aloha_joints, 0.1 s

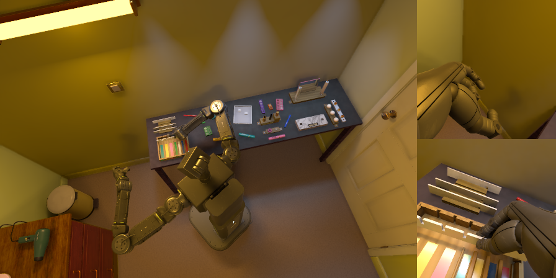R joints 101 35 -115 115 52 -71 138, 531 -91 63, 14 36 -92, 78 -62 -12, 0, tips 12 32 105, 20 43 106, 5 46 105, -9 36 47, -18 35 43. L joints 100 91 -95 132 53 -49 113, 501 303 222, 49 -59 -64, -77 -64 0, 24, tips 13 -14 91, 13 -65 92, 5 -36 62, -8 -34 55, -18 -33 50. Torso joints 621. Base. Camera -323 172 1586, 39 -25 -89, -66 -74 -8
[1.751, 1.588, -1.650, 2.298, 0.917, -0.848, 1.977, 0.30, 0.013, -0.014, 0.091, 0.013, -0.065, 0.092, 0.005, -0.036, 0.062, -0.008, -0.034, 0.055, -0.018, -0.033, 0.050, 1.759, 0.606, -2.013, 1.999, 0.909, -1.237, 2.413, 0.00, 0.012, 0.032, 0.105, 0.020, 0.043, 0.106, 0.005, 0.046, 0.105, -0.009, 0.036, 0.047, -0.018, 0.035, 0.043, 0.621, 0.000, 0.000, 0.000]

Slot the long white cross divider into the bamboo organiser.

[1.751, 1.588, -1.651, 2.297, 0.917, -0.848, 1.977, 0.30, 0.013, -0.014, 0.091, 0.013, -0.065, 0.092, 0.005, -0.036, 0.062, -0.009, -0.034, 0.056, -0.018, -0.033, 0.050, 1.760, 0.596, -2.010, 1.972, 0.955, -1.234, 2.372, 0.00, 0.016, 0.045, 0.101, 0.019, 0.040, 0.104, 0.005, 0.042, 0.103, -0.009, 0.036, 0.047, -0.018, 0.035, 0.043, 0.621, 0.000, 0.000, 0.000]
